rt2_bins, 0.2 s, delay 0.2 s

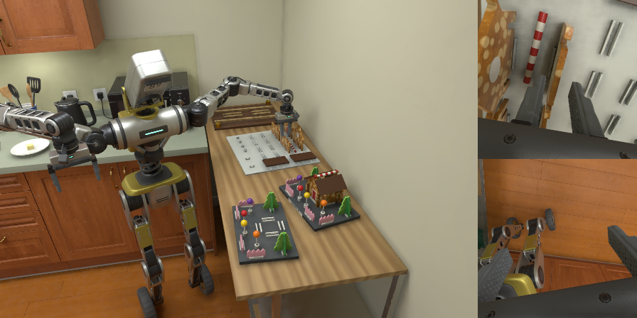R 288 -319 301, 0 0 -100, 0 -100 0, 110. L 67 712 99, 0 0 -100, -28 -96 0, 28. Base. Camera 1355 -323 914, -75 43 -51, 51 86 -3

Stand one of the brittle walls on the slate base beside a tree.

0 128 128 128 128 128 128 0 128 129 119 128 128 128 190 128 128 128
